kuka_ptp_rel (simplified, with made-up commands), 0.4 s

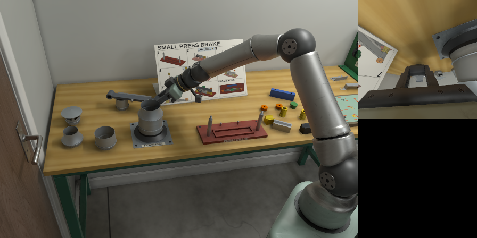R joints 27 40 23 92 49 20 -84, 736 -38 66, 64 34 -69, -46 89 0, 34. Torso joints 358. Base. Camera 85 750 777, 45 -65 -62, -80 -60 5

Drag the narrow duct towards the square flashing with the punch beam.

PTP_REL {A1 0.45, A2 -1.59, A3 -0.16, A4 0.86, A5 -0.13, A6 0.85, A7 0.56}
GRIP(23.4)
